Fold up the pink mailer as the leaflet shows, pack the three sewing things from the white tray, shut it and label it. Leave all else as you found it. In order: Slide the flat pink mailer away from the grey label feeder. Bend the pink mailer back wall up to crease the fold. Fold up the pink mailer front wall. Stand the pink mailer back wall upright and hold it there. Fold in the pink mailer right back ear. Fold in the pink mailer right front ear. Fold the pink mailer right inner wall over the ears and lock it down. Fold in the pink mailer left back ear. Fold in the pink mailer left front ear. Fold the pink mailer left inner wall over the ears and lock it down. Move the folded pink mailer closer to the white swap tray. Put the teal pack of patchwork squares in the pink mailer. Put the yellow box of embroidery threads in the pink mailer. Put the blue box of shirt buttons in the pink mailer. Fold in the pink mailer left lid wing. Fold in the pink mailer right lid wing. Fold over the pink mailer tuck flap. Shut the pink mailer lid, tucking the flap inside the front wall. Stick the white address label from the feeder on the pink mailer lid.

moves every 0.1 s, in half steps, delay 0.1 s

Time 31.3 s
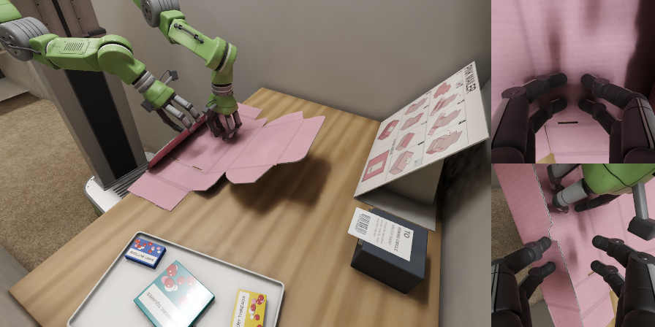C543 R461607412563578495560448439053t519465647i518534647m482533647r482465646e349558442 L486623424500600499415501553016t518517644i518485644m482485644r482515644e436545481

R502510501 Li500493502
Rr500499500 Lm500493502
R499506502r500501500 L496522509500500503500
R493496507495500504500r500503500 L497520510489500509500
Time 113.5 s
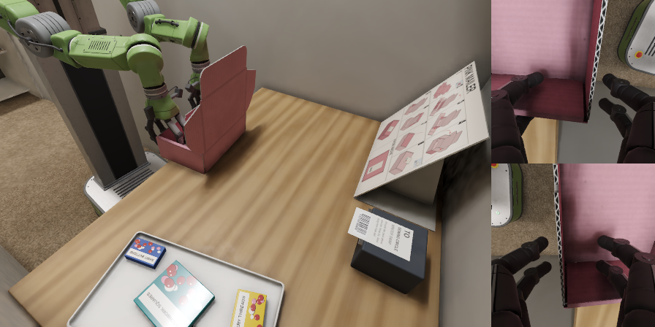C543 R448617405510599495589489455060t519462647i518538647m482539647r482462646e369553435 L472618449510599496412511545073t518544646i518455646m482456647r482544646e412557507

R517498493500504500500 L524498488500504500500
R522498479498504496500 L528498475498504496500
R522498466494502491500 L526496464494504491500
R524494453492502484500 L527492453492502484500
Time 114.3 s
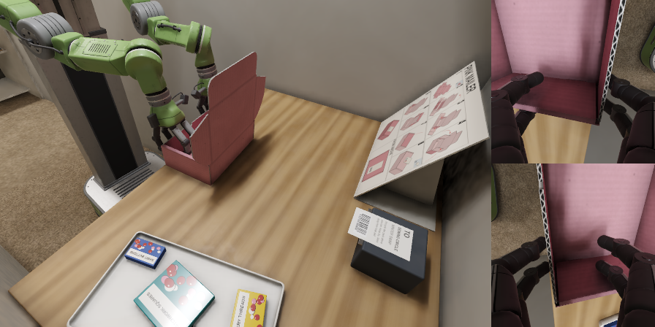C543 R458616391522597488585475453060t519462647i518538647m482539647r482462646e373552430 L483616434522597489416525547073t518544646i518455646m482456647r482544646e418556499

R530492438488502479500 L532492435487504481500
R530492438488502479500 L532490435487504481500
R529492439488504479500 L533490437488502479500
R527494445488502482500 L529494442488502482500
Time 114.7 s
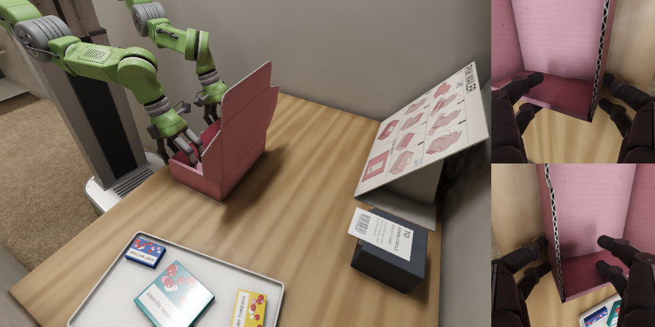C543 R465614377535591480579460454060t519462647i518538647m482539647r482462646e374553426 L491615419535591480421540546073t518544646i518455646m482456647r482544646e421556493

R523494450489502485500 L525494449490502483500
R518494461492502487500 L521494461492502487500
R512496474494502491500 L514494473493502490500
R505496486496500495500 L505496486
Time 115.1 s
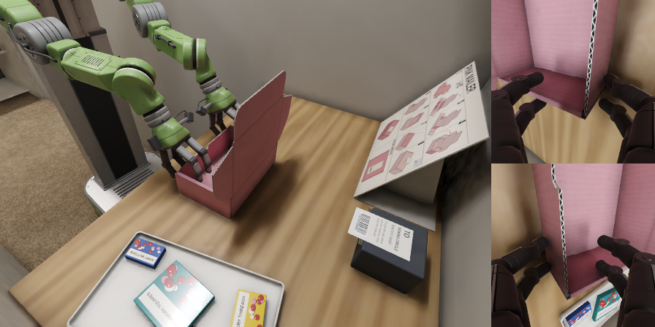C543 R471613366545585474573448456060t519462647i518538647m482539647r482462646e376552422 L497613408545585474427552544073t518544646i518455646m482456647r482544646e423555487

L500498497
hold
hold
hold
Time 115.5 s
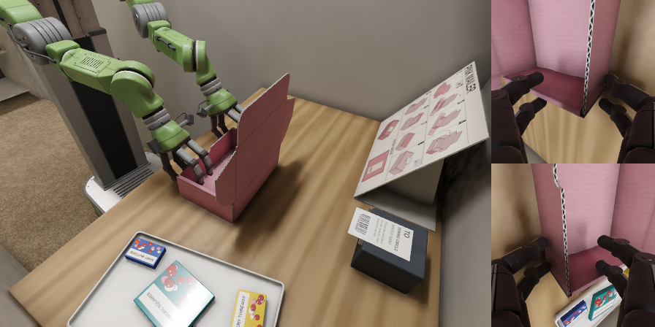C543 R471613364547584472572446457060t519462647i518538647m482539647r482462646e376552422 L498613406547584472428555544073t518544646i518455646m482456647r482544646e424555486

R499500502
hold
L498496503
hold
L498498503
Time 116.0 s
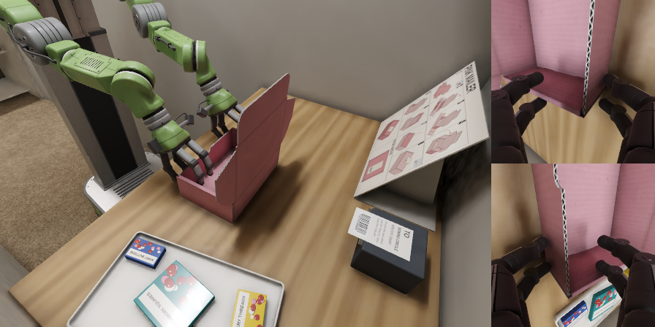C543 R472613364547584472572446457060t519462647i518538647m482539647r482462646e376552422 L498613406547584472428555544073t518544646i518455646m482456647r482544646e424555486

hold
hold
R491458506t500494500i500505500m500505500r500495501 L492474504
R485418511t500489500i500511500m500511500r500489501 L487446508
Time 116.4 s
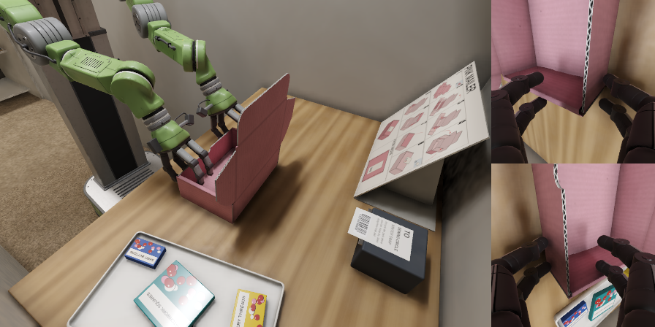C543 R471613364547584473572446457061t519462647i518538647m482539647r482461646e376552422 L498613407547584472428554544073t518544646i518455646m482456647r482544646e423555487

R485396511t500484500i500516500m500516500r500484500 L485418511
R487402508t500483500i500518500m500518500r500482500 L487404518502500504500
R486434505499494504500t500482499i500518499m500518499r500482499 L484416543506500512500
R483472503497486510500t500482499i500518499m500518499r500482499 L480440572513500519500
